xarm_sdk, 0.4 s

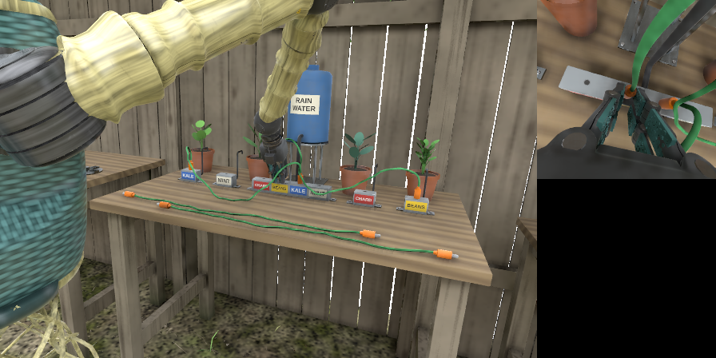R 872 -27 73, 49 13 -86, 28 -96 2, 17. Camera -117 -751 377, 76 60 -25, 62 -78 3
arm.set_servo_cartesian([871.9, -27.5, 72.6, 178.6, -30.6, 17.2])
arm.set_gripper_position(127)

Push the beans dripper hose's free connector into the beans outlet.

arm.set_servo_cartesian([871.4, -27.1, 74.2, 178.7, -30.7, 17.2])
arm.set_gripper_position(227)
